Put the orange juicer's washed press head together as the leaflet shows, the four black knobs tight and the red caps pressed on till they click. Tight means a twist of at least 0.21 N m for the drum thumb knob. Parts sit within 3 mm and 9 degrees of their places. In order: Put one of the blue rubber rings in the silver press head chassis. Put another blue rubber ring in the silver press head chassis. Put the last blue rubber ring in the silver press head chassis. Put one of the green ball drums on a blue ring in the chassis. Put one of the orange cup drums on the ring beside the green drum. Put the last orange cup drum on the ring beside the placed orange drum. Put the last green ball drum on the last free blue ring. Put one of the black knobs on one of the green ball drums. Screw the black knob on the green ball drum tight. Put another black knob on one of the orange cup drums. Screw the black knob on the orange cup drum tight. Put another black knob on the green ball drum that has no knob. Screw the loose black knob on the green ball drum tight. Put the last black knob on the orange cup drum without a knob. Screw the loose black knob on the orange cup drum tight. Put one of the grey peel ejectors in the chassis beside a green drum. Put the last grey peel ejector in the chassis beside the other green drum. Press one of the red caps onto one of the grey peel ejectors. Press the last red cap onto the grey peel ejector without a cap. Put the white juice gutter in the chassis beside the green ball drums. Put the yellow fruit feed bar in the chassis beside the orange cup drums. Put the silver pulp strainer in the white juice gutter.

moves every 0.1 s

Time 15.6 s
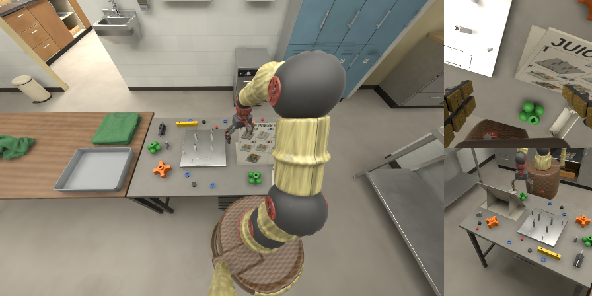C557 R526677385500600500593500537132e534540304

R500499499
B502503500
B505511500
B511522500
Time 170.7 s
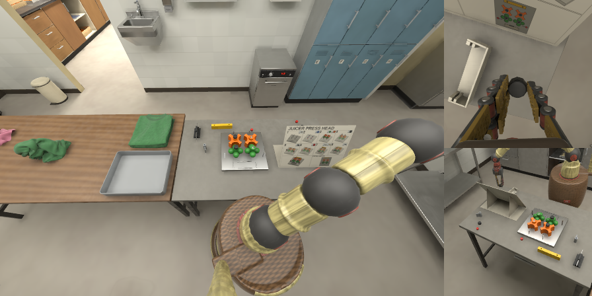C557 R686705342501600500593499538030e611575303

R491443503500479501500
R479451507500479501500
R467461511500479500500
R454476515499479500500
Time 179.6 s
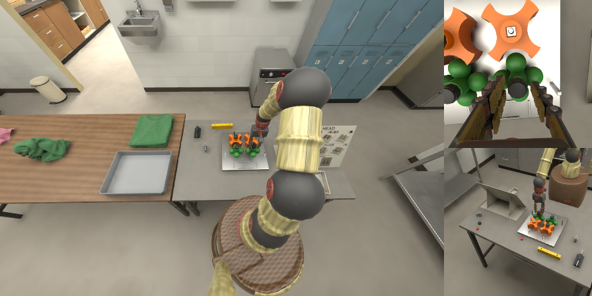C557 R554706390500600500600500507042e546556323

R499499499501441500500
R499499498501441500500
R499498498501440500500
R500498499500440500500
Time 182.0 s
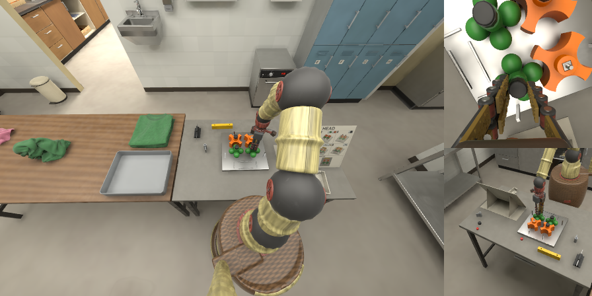C557 R554706390500600500542500591030e546556323

R500497499500560500500
R500497500500560500500
R500497500500560500500
R500497500500560500500
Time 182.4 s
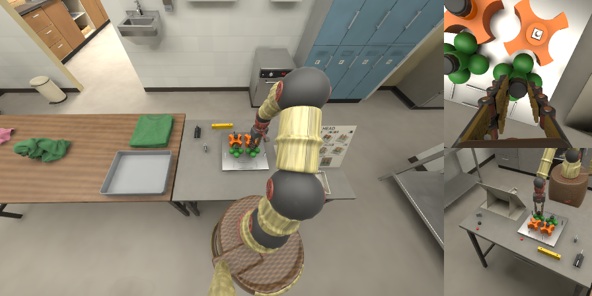C557 R554706390500600500595500530030e546556323

R500497500500560500500
R500497499500560500500
R500497499501560500500
R500497499501560500500
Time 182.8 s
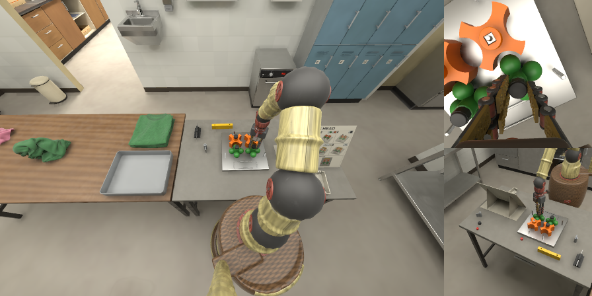C557 R554706390500600500586500449029e546556323

R500497499500560500500
R500497499500560500500
R500497499500560500500
R500497499500559500500
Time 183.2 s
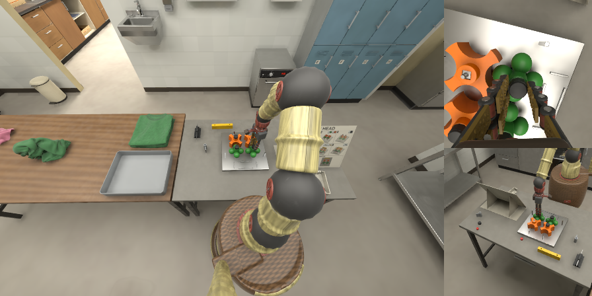C557 R554706390500600500519500402029e546556323

R500497499500559500500
R500497499500560500500
R500497499500560500500
R500497499500556500514
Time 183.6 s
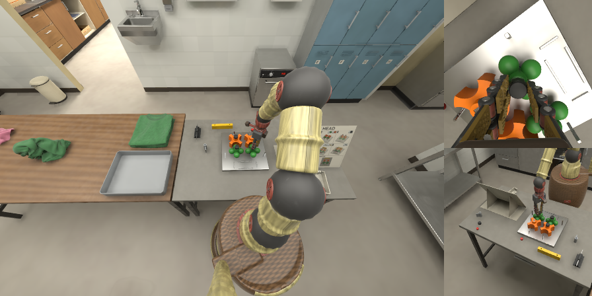C557 R554706390500600500440500420029e546556323

R500497499500537500512
hold
hold
hold
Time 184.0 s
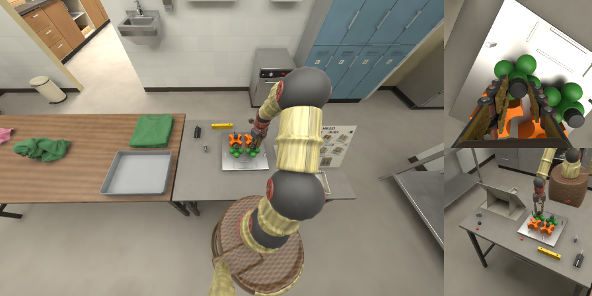C557 R554706390500600501418500443033e546556323

R500498498499500500500
hold
hold
R499499498500496500500
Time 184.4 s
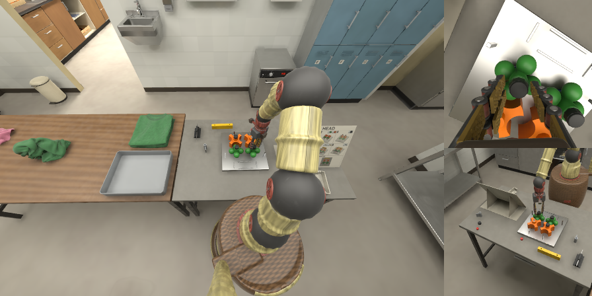C557 R554706390500600500418500443041e546556323

R499498498501477500500
R499498499501455500500
R500498499500443500500
R500499499500440500500
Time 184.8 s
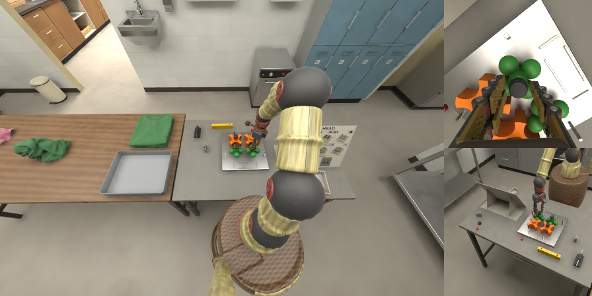C557 R554706390500600500456500410041e546556323

R500499499500440500500
R500498498501440500500
R499498498501441500500
R499498498500441500500
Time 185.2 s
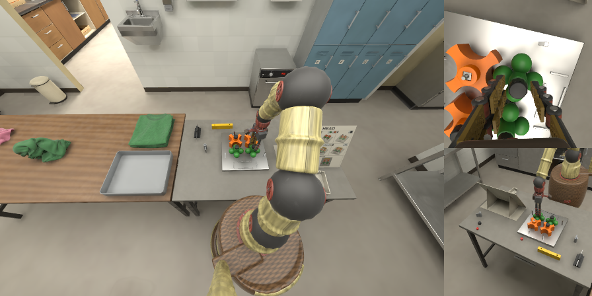C557 R554706390500600500537500407041e546556323

R499498499500440500500
R500498500500440500500
R500499499501440500500
R500499498501440500500
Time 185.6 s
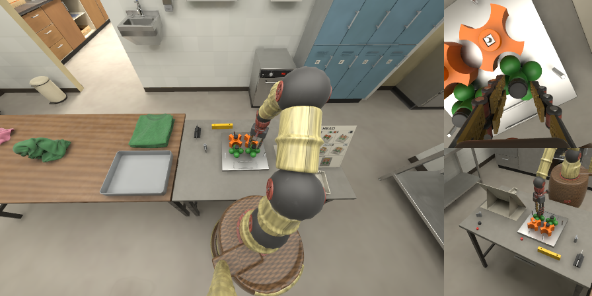C557 R554706390500600500594500466041e546556323

R500498498500440500500
R500498499500441500500
R499498499500441500500
R499499499501440500500
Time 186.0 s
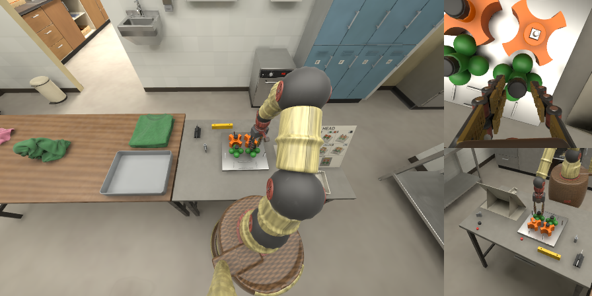C557 R554706390499600500589501546041e546556323

R499498499501440500500
R500498498501440500500
R500498499501440500500
R500499499500440500500
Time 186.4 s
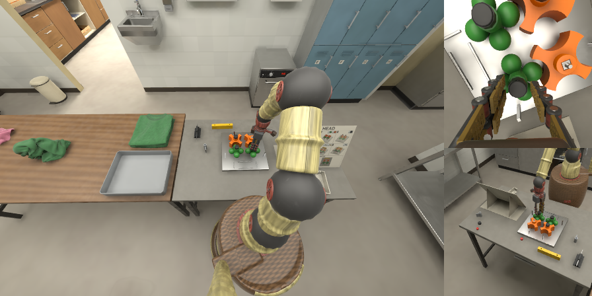C557 R554706390499600500524500597041e546556323

R499499499500441499500
R499498499501441500479
R499498498501440500500
R500498498501444500500
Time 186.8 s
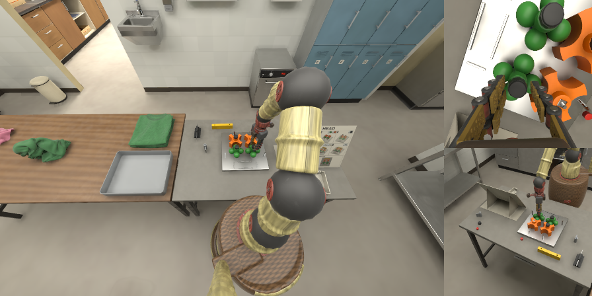C557 R554706390500600500453500588041e546556323

R500498499500463500500
R500498499500485500500
hold
hold
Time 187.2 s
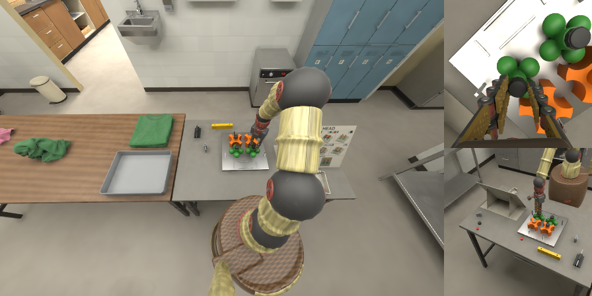C557 R554706390500600500420500560030e546556323

hold
hold
hold
R500499498500524500500
